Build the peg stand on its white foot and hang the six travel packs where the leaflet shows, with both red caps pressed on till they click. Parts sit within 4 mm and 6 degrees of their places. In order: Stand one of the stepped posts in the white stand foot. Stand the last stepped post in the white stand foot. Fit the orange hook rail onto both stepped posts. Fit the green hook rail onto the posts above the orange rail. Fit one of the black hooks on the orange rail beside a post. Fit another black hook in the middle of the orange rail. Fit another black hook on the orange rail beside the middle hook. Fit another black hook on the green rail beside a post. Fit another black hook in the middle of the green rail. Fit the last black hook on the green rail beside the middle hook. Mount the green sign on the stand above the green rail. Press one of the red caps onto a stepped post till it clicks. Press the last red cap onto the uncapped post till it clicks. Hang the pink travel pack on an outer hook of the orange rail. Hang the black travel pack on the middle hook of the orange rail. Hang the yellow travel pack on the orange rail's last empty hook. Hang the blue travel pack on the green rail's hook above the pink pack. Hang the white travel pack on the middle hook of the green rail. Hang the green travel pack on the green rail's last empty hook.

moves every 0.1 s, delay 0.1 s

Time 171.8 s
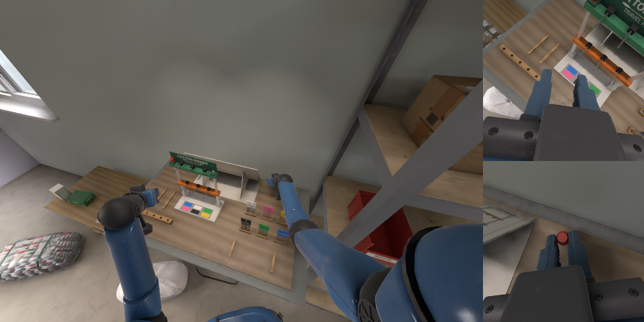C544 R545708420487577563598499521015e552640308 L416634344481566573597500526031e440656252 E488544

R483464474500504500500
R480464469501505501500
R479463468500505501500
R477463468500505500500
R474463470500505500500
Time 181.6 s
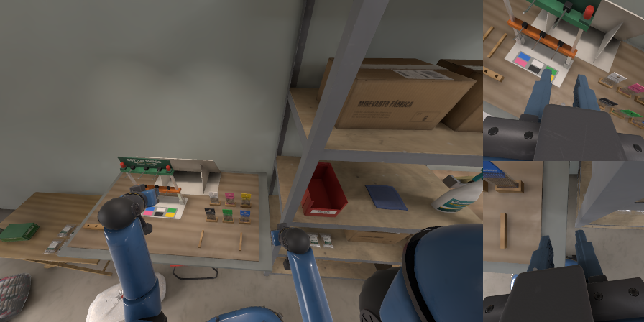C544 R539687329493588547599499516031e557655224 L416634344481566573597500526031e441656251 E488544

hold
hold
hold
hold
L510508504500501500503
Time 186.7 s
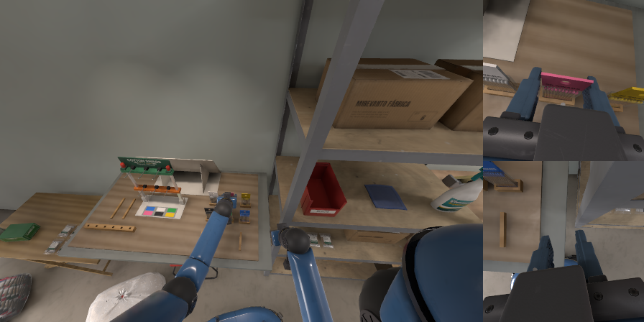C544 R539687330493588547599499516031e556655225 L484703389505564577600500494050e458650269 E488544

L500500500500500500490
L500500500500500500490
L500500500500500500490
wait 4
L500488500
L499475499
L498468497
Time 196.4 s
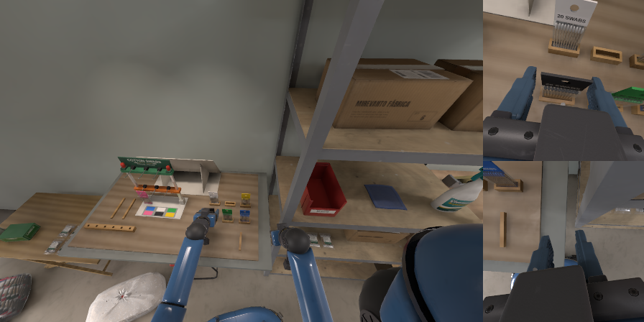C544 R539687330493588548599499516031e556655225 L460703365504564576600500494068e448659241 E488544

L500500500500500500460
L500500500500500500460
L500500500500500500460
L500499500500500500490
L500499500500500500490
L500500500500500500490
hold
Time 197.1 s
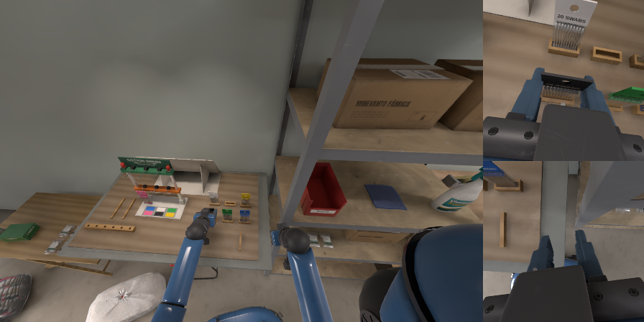C544 R539687330493588547599499516031e556655225 L460703365504564576600500494049e448659241 E488544

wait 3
L500487500
L499475500
L494472499
L486475499500501500500
L470486499499502500500
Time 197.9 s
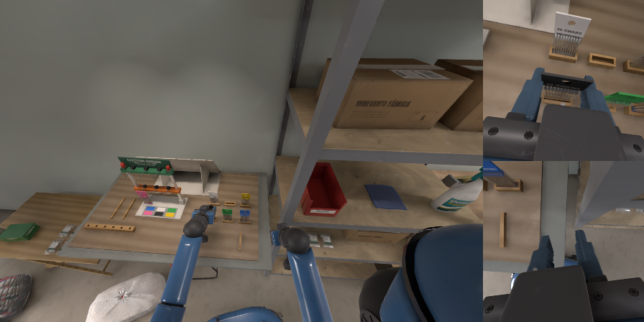C544 R539687330493588547599499516031e556655225 L459695365505564576600500494049e447659240 E488544

L457498499499503501500
L451503498
L450503498499502501500
L449502499498501500500
L449501499498501500500
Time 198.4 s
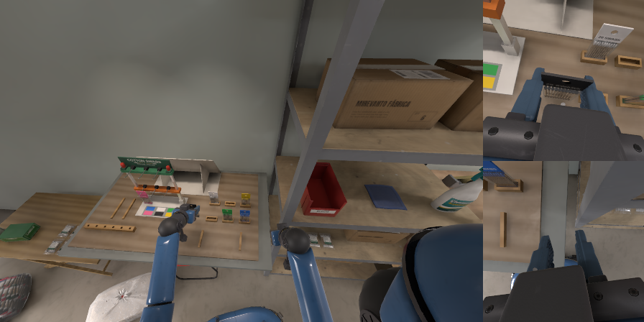C544 R539687330493588547599499516031e556655225 L437692364508566575599501489049e445659241 E488544

L450501499
L450500500499500500500
L449501499
L449501499500500500500
L450500500501500500500
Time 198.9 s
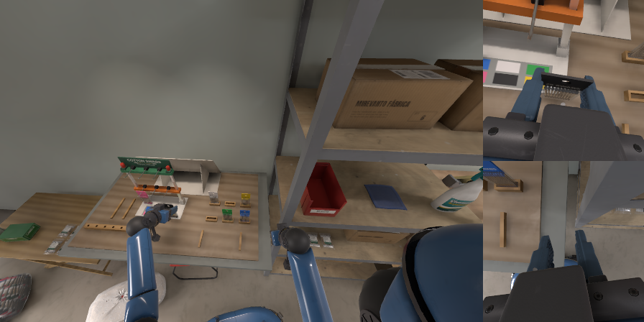C544 R539687330493588547599499516031e556655225 L408693363509567573599500488049e437657248 E488544

L452499501502499500500
L460496506502497500500
L471495512502496500500
L486496518501497501500
L497498520
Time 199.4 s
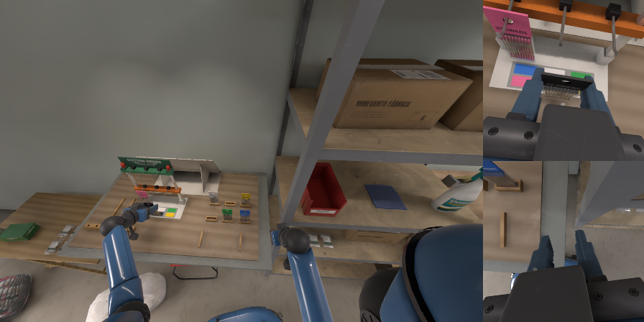C544 R539687330493588548599499516031e556655225 L385692366507565576600499491049e428653256 E488544

L501499513500499500500
hold
L501500500
hold
L500499501
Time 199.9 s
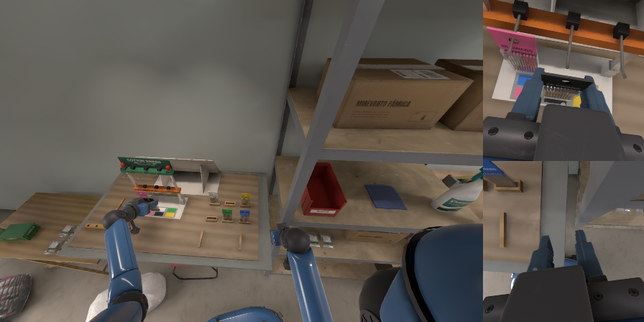C544 R539687330493588547599499516031e556655225 L384691371506564576600500492049e426651260 E488544

L501499505
L501499510
L501501513
L501502513
L501503513
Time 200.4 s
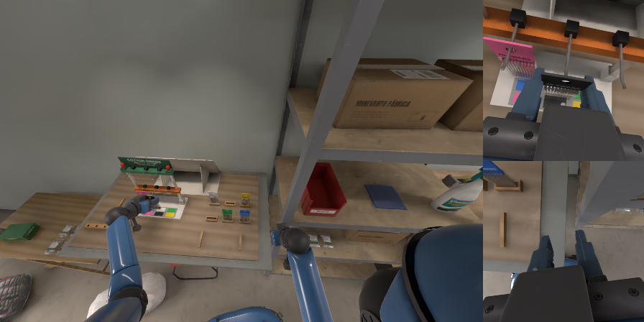C544 R539687330493588547599499516031e556655225 L385691375506564576600500492049e424650263 E488544

L501502513
L502503512
L501503509
L500502505
hold
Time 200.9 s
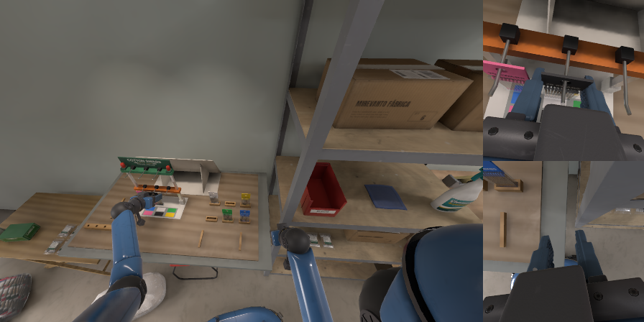C544 R539687330493588547599499516031e556655225 L385693382506564576600500492049e423647269 E488544

hold
hold
L501499499500500500510
L501500500500500500505
L500500500
hold
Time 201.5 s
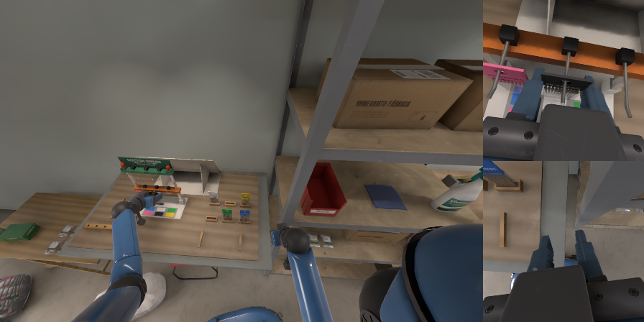C544 R539687330493588547599499516031e556655225 L385693382506564576600500492049e423647269 E488544

hold
hold
hold
hold
L499491490
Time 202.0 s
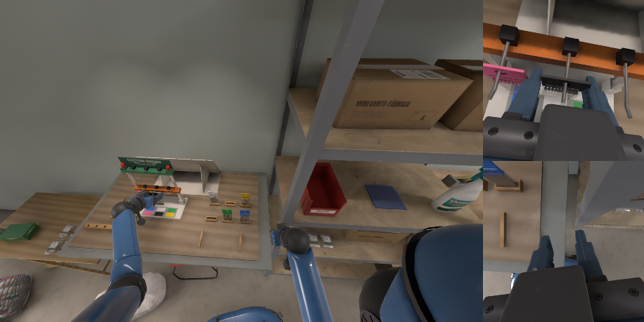C544 R539687330493588547599499516031e556655225 L385693382506564576600500492054e423647269 E488544

L500482479
L505476472499501499500
L512473470497501498500
L525473472494501498500
L537478477493502498504
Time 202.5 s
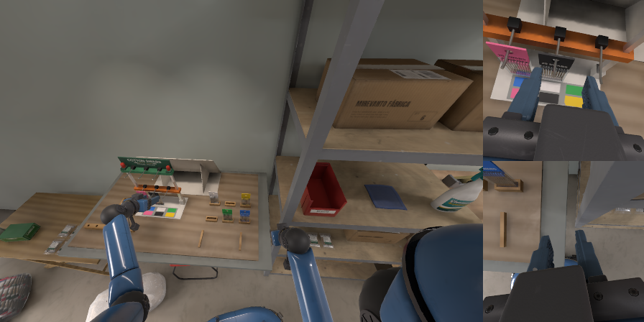C544 R539687330493588548599499516031e556655226 L389682370507567574600498492054e427652260 E488544

L546488487495501498500
L551498496498500499507
L552504502500500501500
L552507504502499501503
L552508505502499501500
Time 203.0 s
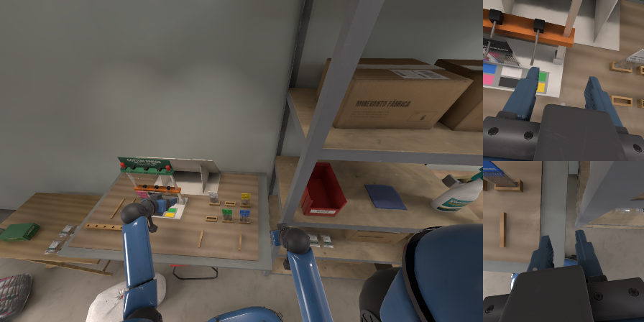C544 R539687330493588547599499516031e556655225 L415679366508571570600497492064e437656252 E488544

L552507504502499501500
L552507504502499501500
L551508505502500501503
L551507505
L551507504501500500500
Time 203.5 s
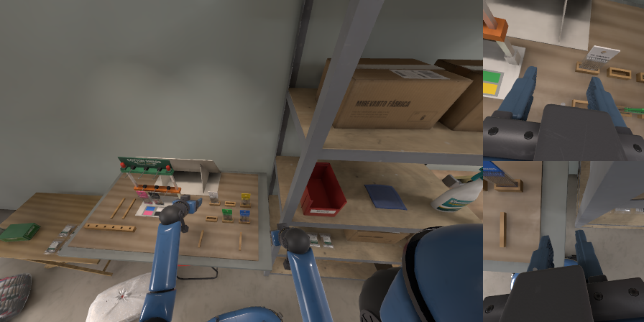C544 R539687330493588547599499516031e556655225 L443683369505568573600499494067e445658247 E488544

L552507504
L552507504501500500500
L552506504502500500500
L552506504
L552507504501500500500
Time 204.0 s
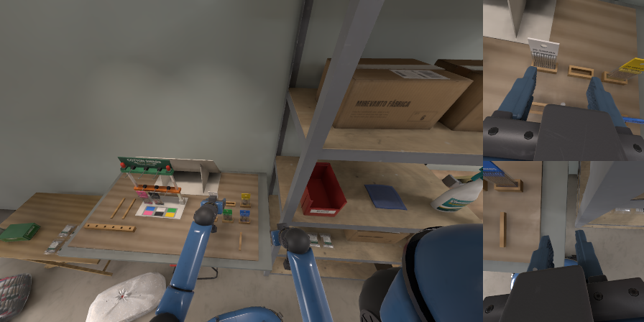C544 R539687330493588547599499516031e556655225 L472687371504566575600500494067e450657250 E488544

L552507503501500500500
L551506503
L549505504501501499500
L540505503
L529504501501500500500
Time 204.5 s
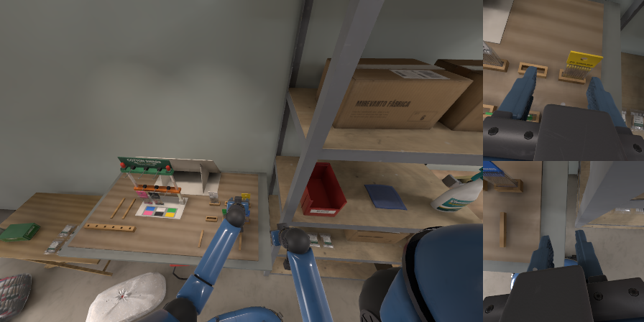C544 R539687330493588547599499516031e556655225 L500691374505565576600500494067e460654257 E488544

L515502501
L504500500
hold
hold
hold
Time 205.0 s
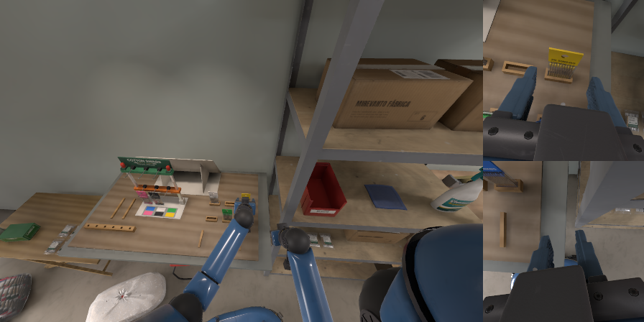C544 R539687330493588547599499516031e556655225 L505691374504564576600500494067e463653260 E488544

hold
L501509511
L501517521
L501520525
L502520524
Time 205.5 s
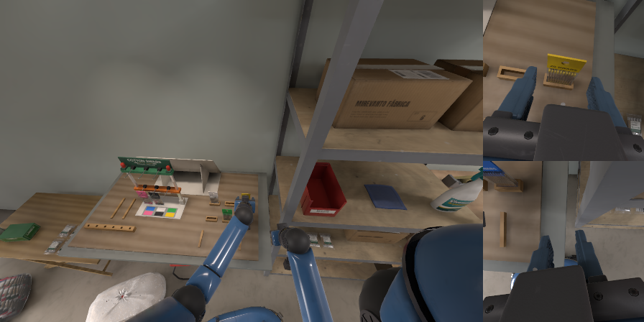C544 R539687330493588548599499516031e556655226 L505696380504564576600500494067e465651264 E488544

L501516519
L501510513
L501505506
hold
hold
